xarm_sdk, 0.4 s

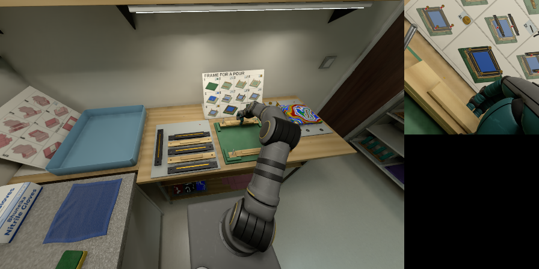R 621 -191 45, 0 -1 -100, 100 -2 0, 31, tips 12 17 105, 17 60 105, 3 61 105. Base. Head -9 49. Camera 18 146 654, 65 -10 -75, -15 -99 0
arm.set_servo_cartesian([620.7, -191.2, 44.7, 180.0, 0.3, 88.9])
arm.set_gripper_position(322)
arm.move_thumb(12.2, 17.3, 104.5)
arm.move_index(17.1, 60.1, 105.1)
arm.move_middle(2.9, 60.7, 105.4)
base.move(0.0, 0.0, 0.0)
head.move(-8.6, 48.7)

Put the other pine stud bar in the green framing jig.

arm.set_servo_cartesian([622.5, -190.9, 41.7, 180.0, 0.8, 89.3])
arm.set_gripper_position(166)
arm.move_thumb(14.4, 39.3, 98.5)
arm.move_index(16.7, 46.4, 102.2)
arm.move_middle(3.3, 52.9, 103.2)
base.move(-0.2, -0.1, 0.0)
head.move(-8.5, 48.6)
